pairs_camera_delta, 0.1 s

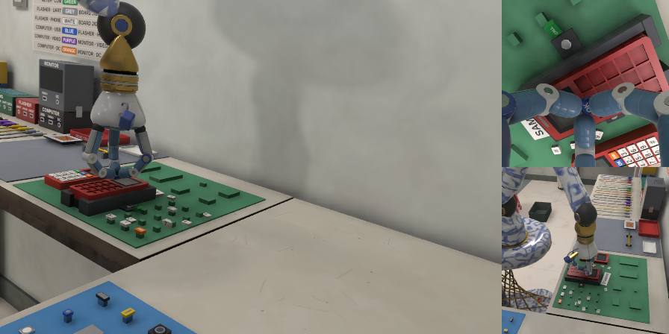R -235 17 720, -11 96 24, -99 -13 6, 9, tips 0 -12 132, 11 6 132, -12 6 132. Base. Camera 1122, 13 -96 -24

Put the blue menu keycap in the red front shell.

position x=-6 y=+0 z=+0 rotation rx=-0.2 ry=-0.2 rz=+0.3 grip=-9 thumb thumb_x=+0 thumb_y=+7 thumb_z=-5 index index_x=-12 index_y=-7 index_z=-9 middle middle_x=+12 middle_y=-7 middle_z=-9 | base forward=+0 left=+0 turn_left=+0.0
